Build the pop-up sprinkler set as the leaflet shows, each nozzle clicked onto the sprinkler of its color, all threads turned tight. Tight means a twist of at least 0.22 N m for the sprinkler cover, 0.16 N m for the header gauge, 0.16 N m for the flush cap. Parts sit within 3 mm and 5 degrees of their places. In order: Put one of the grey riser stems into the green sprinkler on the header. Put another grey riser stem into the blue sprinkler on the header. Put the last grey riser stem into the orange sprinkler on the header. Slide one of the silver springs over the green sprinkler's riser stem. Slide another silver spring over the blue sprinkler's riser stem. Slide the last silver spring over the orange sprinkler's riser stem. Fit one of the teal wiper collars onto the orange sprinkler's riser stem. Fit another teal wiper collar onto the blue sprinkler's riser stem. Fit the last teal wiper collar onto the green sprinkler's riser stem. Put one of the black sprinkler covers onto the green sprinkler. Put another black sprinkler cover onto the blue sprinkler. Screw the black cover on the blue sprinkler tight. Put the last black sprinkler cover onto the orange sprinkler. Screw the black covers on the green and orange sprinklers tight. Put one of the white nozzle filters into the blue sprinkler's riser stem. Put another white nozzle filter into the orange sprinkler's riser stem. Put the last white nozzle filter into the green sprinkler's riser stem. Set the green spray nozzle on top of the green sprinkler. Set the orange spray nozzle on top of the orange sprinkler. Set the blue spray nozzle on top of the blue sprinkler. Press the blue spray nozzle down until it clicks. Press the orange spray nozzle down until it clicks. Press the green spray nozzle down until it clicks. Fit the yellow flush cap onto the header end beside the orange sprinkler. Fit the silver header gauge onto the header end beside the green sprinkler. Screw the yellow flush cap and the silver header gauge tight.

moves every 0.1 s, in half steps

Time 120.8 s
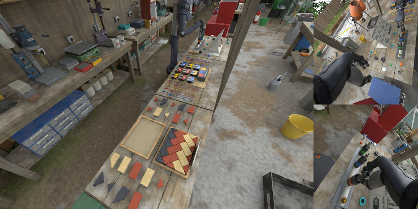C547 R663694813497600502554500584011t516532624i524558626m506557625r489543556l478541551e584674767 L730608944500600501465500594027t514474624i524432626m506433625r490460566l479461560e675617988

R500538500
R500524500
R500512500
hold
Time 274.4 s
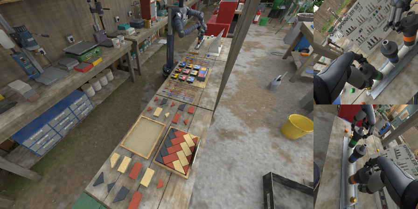C547 R662702812500600499584500555056t515512624i523584626m506581625r490540566l478539560e579671753 L687702862500600500426500568051t515488624i524422625m506421625r490460566l479461559e690660957

Rt500504500i500496500m500495500 Li500501500m500505500
Rt500504500m501500500 Lt500495500i499502500m500501500
Rt500499500i500496500 Lt500488499i499505499m500503499r500500498l500500498
Ri500495500 Lt501482498i499508499m500506498r500500497l501500497
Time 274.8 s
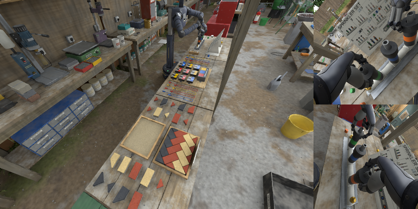C547 R663702812500600499584500555052t515514625i523580626m507580626r490540566l478539560e579671753 L687702862500600500426500568049t515487624i524423625m506423625r490460565l478461558e690660957

Ri500499500 L500500500500502500500t501483498i499509499m500508498r500500497
R500500500500526500500t500506499i500498499m500496499r500500499 L500500500500532500500t501482498i499510499m500510498r500500497l501499497e497480527
R498500499500562500500t501513499i500495499m499493499r500500497l501501498 L500500500500572500500r500500497
R498500499500578500500t501519497i499492499m499491498 L499502502500590500500i499510498r500500497l500500498e491454544
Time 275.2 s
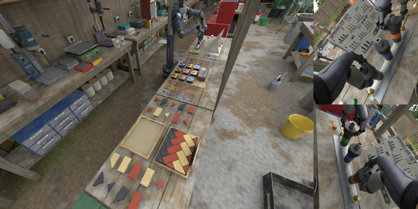C547 R662702812500600499596500528049t515516624i524580625m506580625r490540564l479539558e579672754 L687703862500600501454500589047t515486624i524424626m506424625r490460561l479460555e689656962

R500500500500576500500t501516498i499491499r500500497l501501497 L499502502500588500500r500500497l500500498
R500500500500568500500t501512498i499492499m500492498 L501502503499584502500
R500498500500540500500t500504500i500498500m500498500r500500501l500500501 L502500501499582502500r500499497l500499498
Rt500499500i500501500m500501500 L502500501500580500500
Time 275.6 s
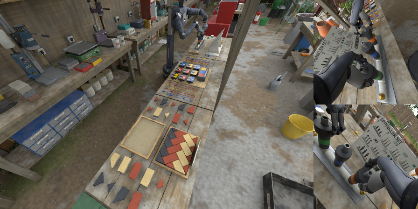C547 R662702812500600500599500489049t515515624i524580625m506580625r490540563l479540557e585678759 L687703862500600500516500599047t516486625i524423625m506424625r490459558l479460553e689650965

R500500500500484500500t500498500i500503500m500503500 L502500501500584500500
R500500500500444500500t500497500i500504500m500504500 L502502501500592500500t499483497r499499499l500499499
R501500498500414500500t500496500i500504500m500504500 L502502501500598500500
R501500498500404500500t500496500i500502500 L502502501500600500500
